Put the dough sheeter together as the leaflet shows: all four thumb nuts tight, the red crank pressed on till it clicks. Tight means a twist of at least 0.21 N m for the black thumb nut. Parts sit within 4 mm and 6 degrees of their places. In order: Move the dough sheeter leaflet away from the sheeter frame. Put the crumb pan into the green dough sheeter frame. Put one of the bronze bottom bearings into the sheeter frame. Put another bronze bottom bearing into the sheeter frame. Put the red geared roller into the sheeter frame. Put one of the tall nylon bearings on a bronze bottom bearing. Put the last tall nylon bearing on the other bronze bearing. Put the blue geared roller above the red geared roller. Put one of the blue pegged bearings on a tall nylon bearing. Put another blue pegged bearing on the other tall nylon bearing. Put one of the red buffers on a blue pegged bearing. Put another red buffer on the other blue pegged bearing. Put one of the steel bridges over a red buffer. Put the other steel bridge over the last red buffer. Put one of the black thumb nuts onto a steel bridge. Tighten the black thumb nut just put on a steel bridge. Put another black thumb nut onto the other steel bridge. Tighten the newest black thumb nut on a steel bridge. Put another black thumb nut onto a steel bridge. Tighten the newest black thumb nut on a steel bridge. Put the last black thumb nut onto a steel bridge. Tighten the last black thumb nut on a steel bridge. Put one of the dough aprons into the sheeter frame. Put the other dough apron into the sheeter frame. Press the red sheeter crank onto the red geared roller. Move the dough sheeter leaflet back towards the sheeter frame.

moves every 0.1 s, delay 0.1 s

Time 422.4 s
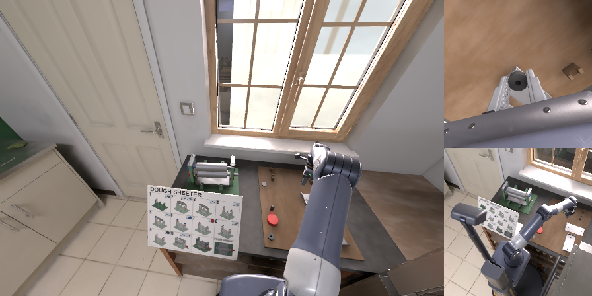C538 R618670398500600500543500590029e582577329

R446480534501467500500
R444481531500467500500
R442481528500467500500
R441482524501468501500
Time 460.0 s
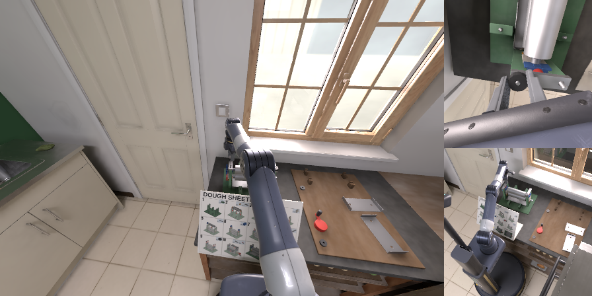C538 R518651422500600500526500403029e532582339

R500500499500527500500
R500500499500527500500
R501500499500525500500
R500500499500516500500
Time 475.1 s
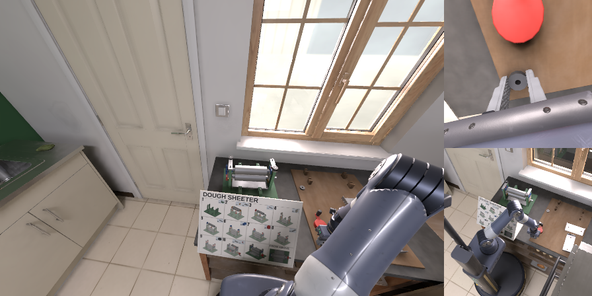C538 R623694322501600500600499494029e596558300

R497474509500493501500
R495467521500486500500
R492464533500478500500
R488463543500470500500
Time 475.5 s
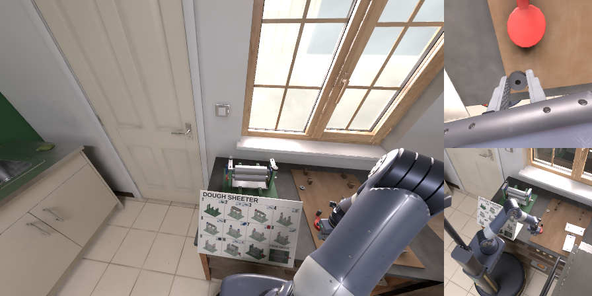C538 R621682329501600500600499509029e587551299

R483466549500466501500
R479467553500463501500
R475468553501463500500
R471469550501463500500
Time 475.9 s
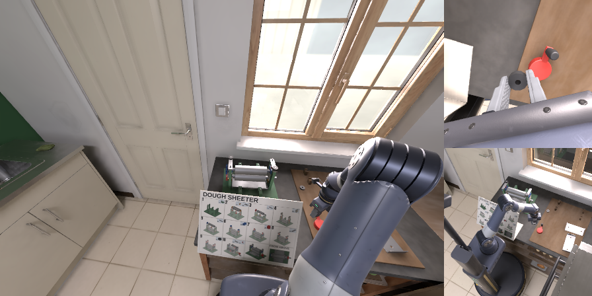C538 R613667351500600500581500558029e577548304

R467470548501463500500
R463471547500463501500
R460473544500464501500
R457474542500464500500
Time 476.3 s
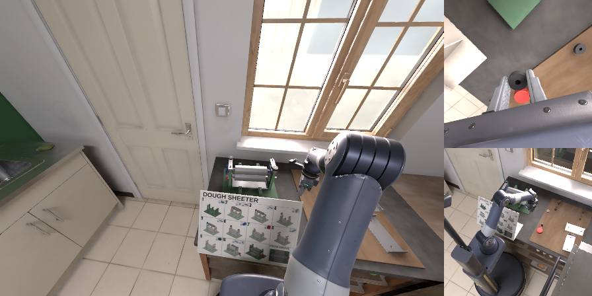C538 R598654372500600500538500592029e568548309

R454476539501464500500
R450478536501464501500
R447479533500463501500
R445481530500463500500
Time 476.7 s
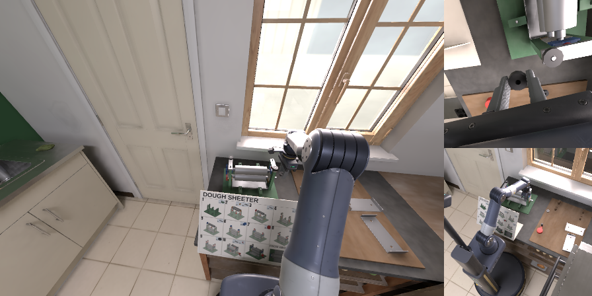C538 R577644389500600500484500599029e558550315

R442483527501464500500
R440486522500464501500
R438487518500463501500
R438490514500464501500
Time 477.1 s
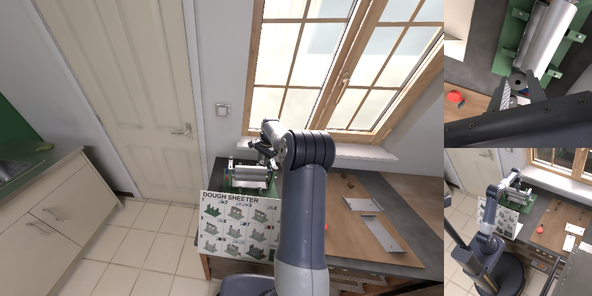C538 R552637400501600499434501575029e547554320

R436492509500464501500
R441498506501467501500
R450507503501472500500
R465515500500480500500
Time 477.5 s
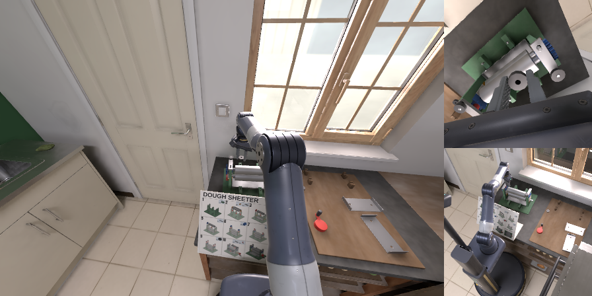C538 R525636404501600500405501533029e535558323

R479521499500488501500
R491519499500495501500
R498513499
R501507499
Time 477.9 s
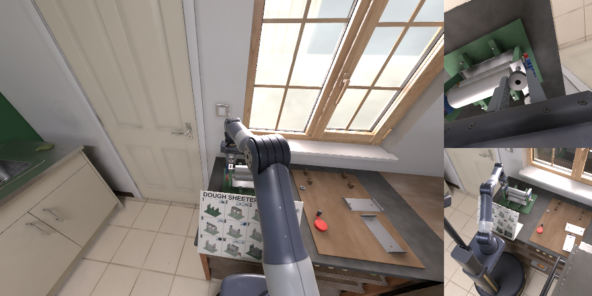C538 R517644405501600500401501517029e532561325

R501502498
hold
hold
hold
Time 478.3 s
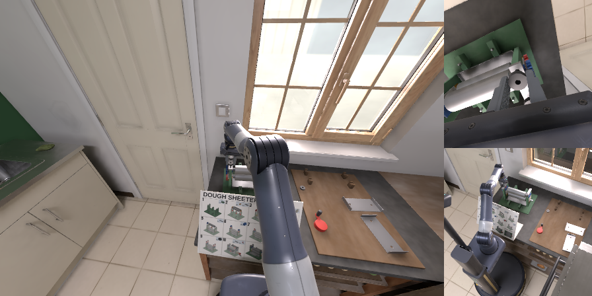C538 R517645404501600500401501517029e532561326

hold
hold
R502498499
hold
R502499498
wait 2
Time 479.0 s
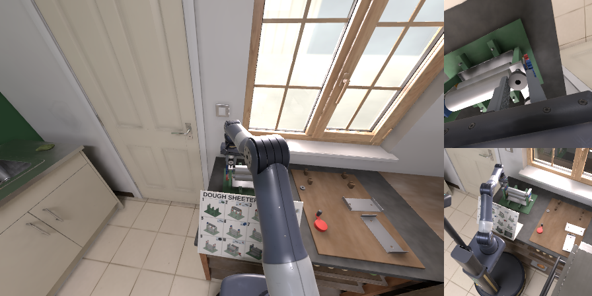C538 R517645404501600500401501517029e532561325

hold
R500500499500499500500
R500502500
R500503499
R501504499
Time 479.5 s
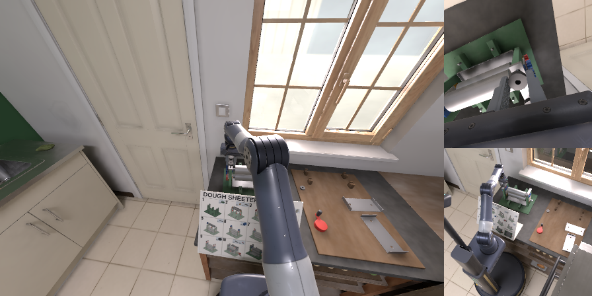C538 R517646405501600500401501516029e532561326

R501504499
R501499499
hold
hold
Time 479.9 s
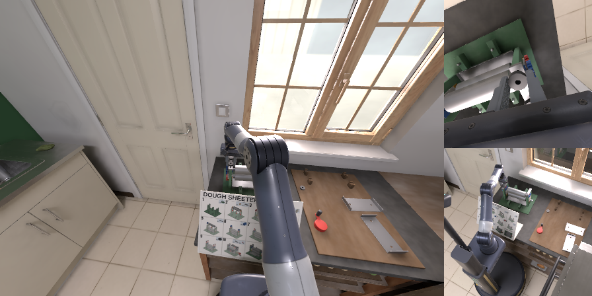C538 R517646405501600500401501516029e532561326

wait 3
R501500499
R500501499
hold
R501501498
hold
R501501499
R501499500
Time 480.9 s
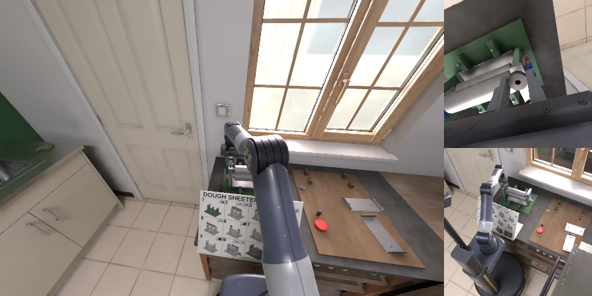C538 R517647404501600500401501516029e532561326

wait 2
R500499500501500500500
hold
R500499499
hold
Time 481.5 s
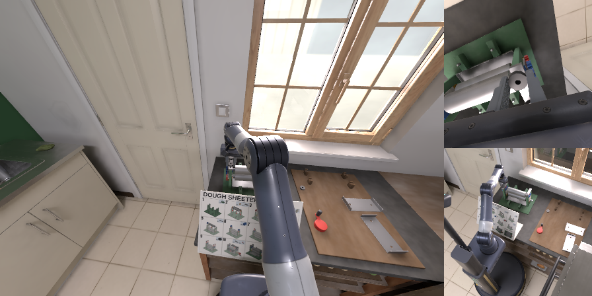C538 R517647405501600500401501516029e532561326

R501499498
R502499499
R502499500
R501499501
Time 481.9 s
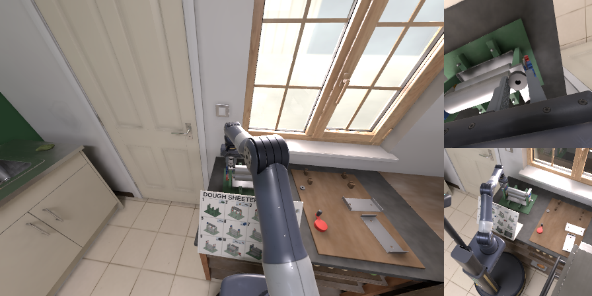C538 R517647404501600500401501516029e532561326

R500499501
hold
R500499500
hold
hold
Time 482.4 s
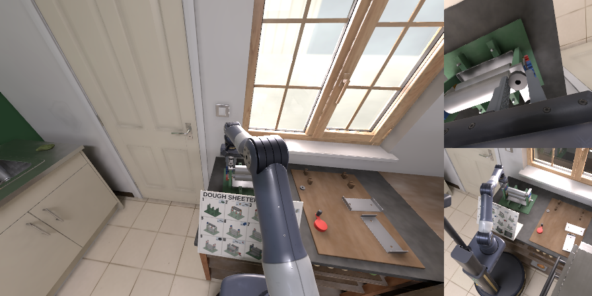C538 R517647405501600500401501516029e532562326

R501500499
R501502499
R501503499
R501504499
R501504499
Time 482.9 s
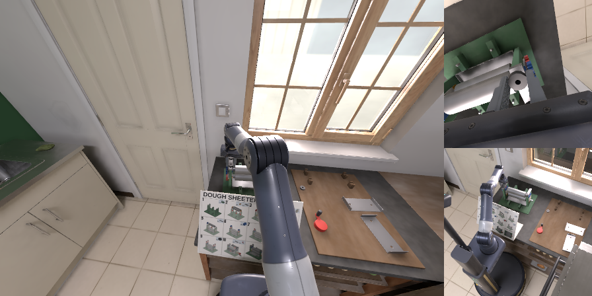C538 R517649404501600500401501516029e532562326

R501504500
R501499499
hold
hold
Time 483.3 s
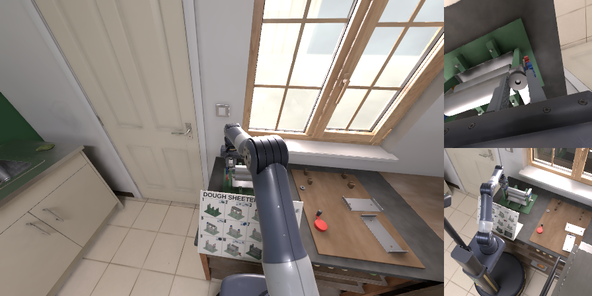C538 R517649404501600500401501516029e532562326

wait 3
R501499500500522500500
R501499500500545500500
R501499500501553500500
R501499500501555500500
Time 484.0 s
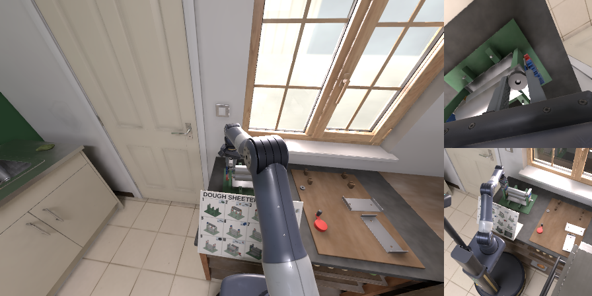C538 R517649404500600500417500556029e532562326

R501499500500555499500
R501499500500554499500
R501499500500554499500
R500499500500554500500
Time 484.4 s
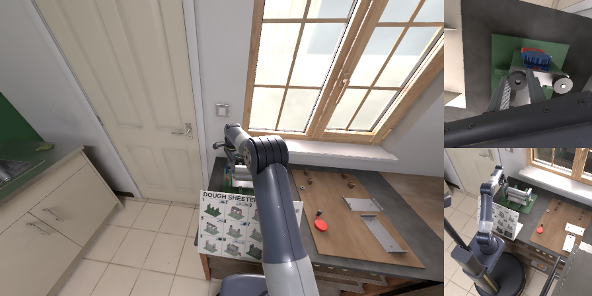C538 R517649404500600500484500599029e532562326

R500499500500554500500
R501499500500554499500
R501499500500554499500
R501499500501554500500
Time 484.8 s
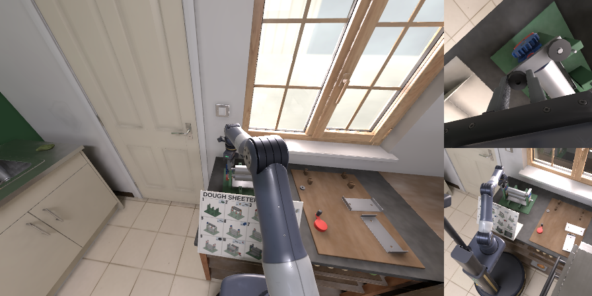C538 R517649404500600500561500579029e532562326

R501499500501555500500
R501499500500555499500
R501499500500555499500
R501499501501554499500
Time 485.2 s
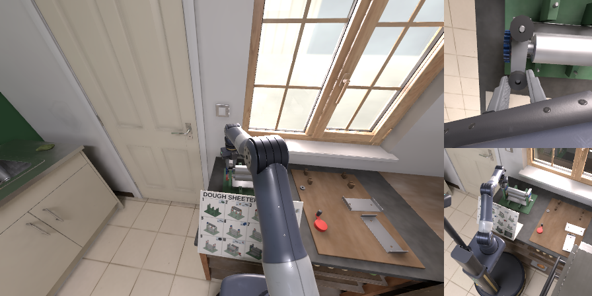C538 R517649404500600499600500509029e532562326

R501499501501554499500
R501499501501554499500
R501499500500554499500
R501499500500554499500
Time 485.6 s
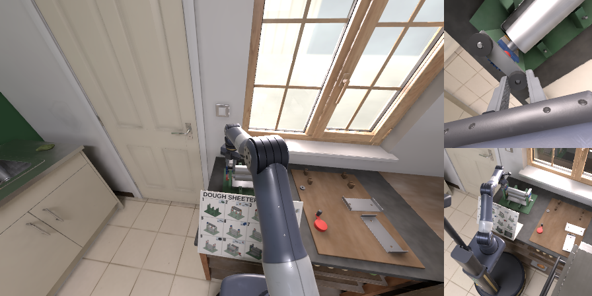C538 R517649404500600500575500434029e532562326

R501499500500555499500
R501499500500555499500
R501499500500554499500
R501499500500554499500
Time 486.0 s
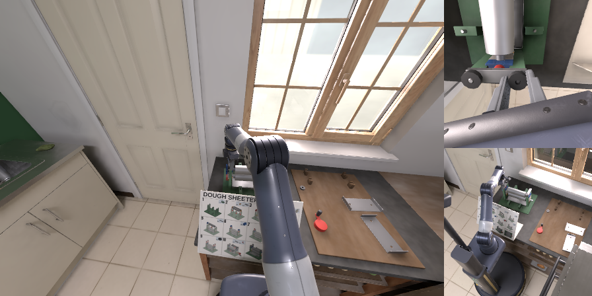C538 R517649404500600500503500400029e532562326

R501499500500554499500
R501499500500554500500
R501499500500553500500
R501499500500550500500
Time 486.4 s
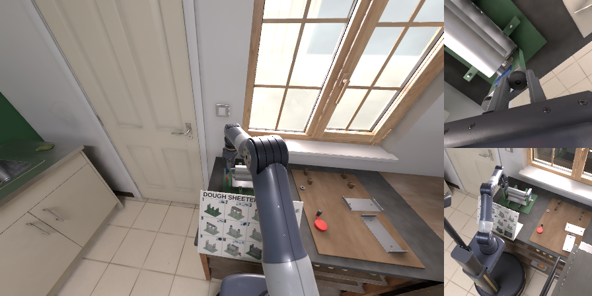C538 R517649404500600500430500429029e532562326

R501499500500532500500
hold
hold
hold
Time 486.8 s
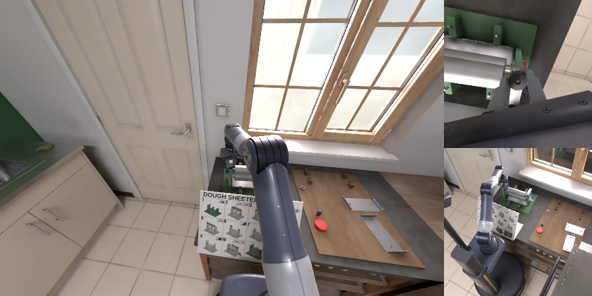C538 R517649404500600500408500460029e532562326

R501499500500500500510
R501499500500500500508
hold
hold
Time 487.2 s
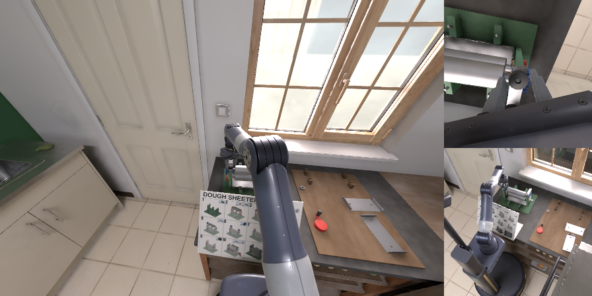C538 R517649405500600500408500461037e532562326

R501499498500487500500
R501499499500463500500
R500499499500446500500
R500499499500442501500
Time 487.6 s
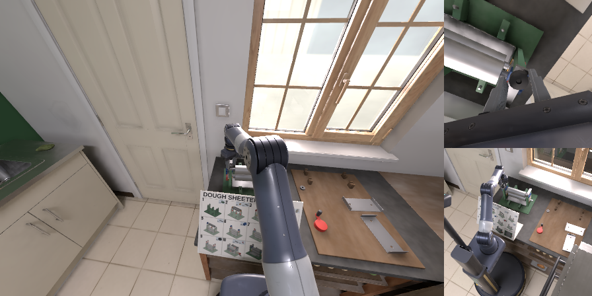C538 R517649405501600500437500423037e532562326

R501499498500442501500
R501499499500441501500
R501499499500442500500
R501499499500442500500
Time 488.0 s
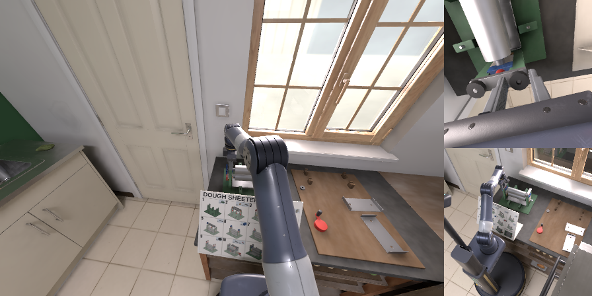C538 R517650405501600500519500402037e532562326

R501499498500441501500
R501499498500441501500
R501499499500441501500
R500499499500441500500
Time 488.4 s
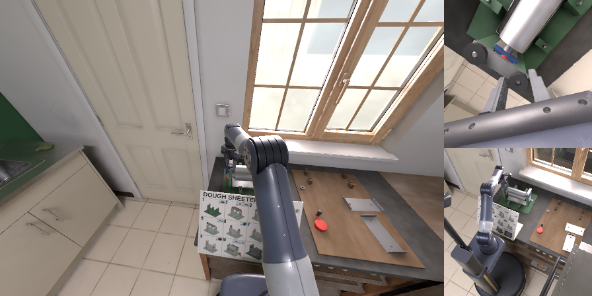C538 R517649404500600500588500453037e532562326

R500499499500442500500
R501499499500442500500
R501499499500442501500
R501499498500441501500
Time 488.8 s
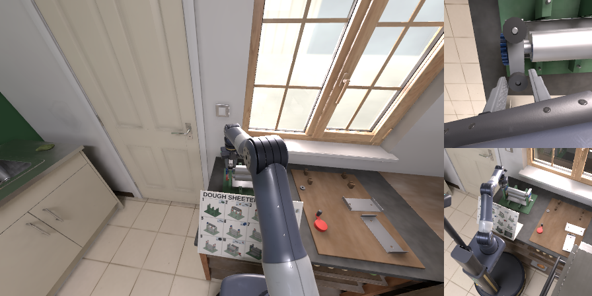C538 R517650405500600500592500538037e532562326

R501499499500441500500
R501499499500442500500
R500499499500441500500
R501499499500441501500
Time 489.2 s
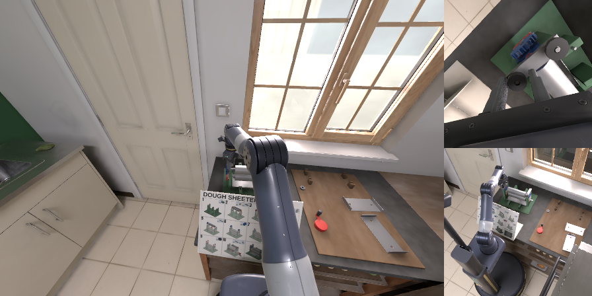C538 R517650405501600500528500596037e532562326

R501499499500442501500
R501499498500441500500
R500498498500442500500
R500498499500442501500
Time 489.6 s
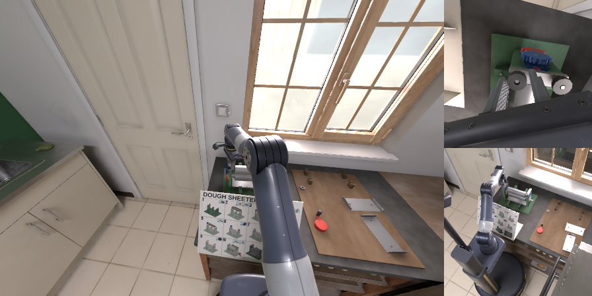C538 R517649404501600500444501583037e532562326

R501499499500441501500
R501500499501441500500
R501499499501455500500
R501499499500479500500
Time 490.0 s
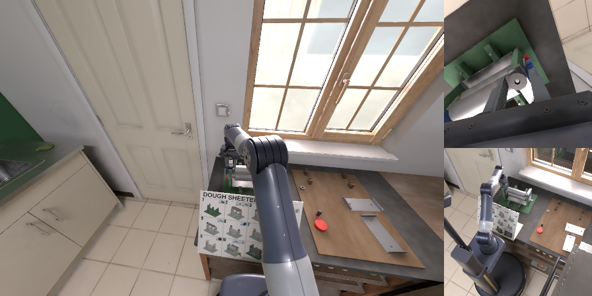C538 R517650405501600500401501516037e532562326

R501499499
R501499499500499500500
hold
hold
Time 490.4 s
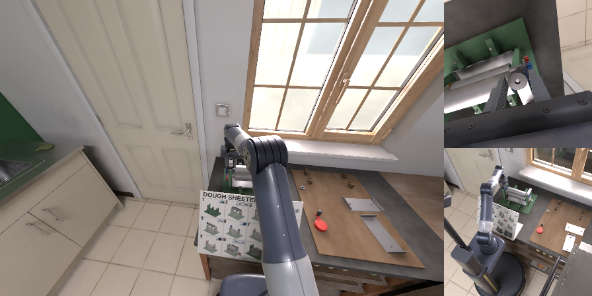C538 R517649405501600500401501511037e532562326

R501499498500501501485
hold
R501499499500500500500
hold
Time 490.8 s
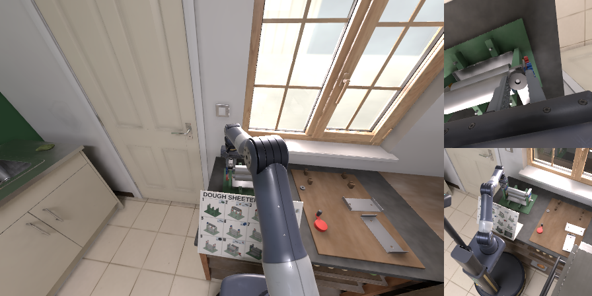C538 R517649404500600500401500512028e532562326

R501499499500512500500
R501499499500534500500
R501499499500550499500
R500499499500554499500
